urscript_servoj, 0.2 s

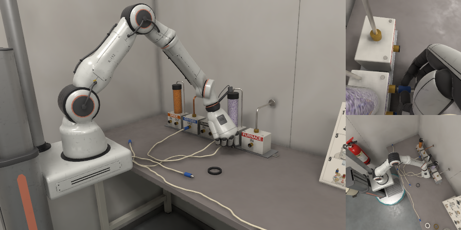R joints 8 37 104 157 -33 -38, 686 -125 31, 43 30 -85, -23 -88 -42, 0, tips 18 50 154, 27 78 156, 9 64 89, -14 62 79, -31 60 72. Torso joints 506. Base. Camera -276 -924 549, 60 75 -29, 77 -64 -5
servoj([0.1459, 0.6433, 1.8087, 2.7321, -0.5832, -0.6671])
rq_move(255)
set_thumb([0.018, 0.050, 0.154])
set_index([0.027, 0.078, 0.156])
set_middle([0.009, 0.064, 0.089])
set_ring([-0.014, 0.062, 0.079])
set_little([-0.031, 0.060, 0.072])
set_torso([0.506])
set_base([0.000, 0.000, 0.0000])

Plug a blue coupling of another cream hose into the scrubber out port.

servoj([0.1205, 0.6621, 1.7783, 2.6723, -0.6251, -0.5455])
set_thumb([0.028, 0.075, 0.140])
set_index([0.031, 0.055, 0.141])
set_ring([-0.015, 0.062, 0.079])
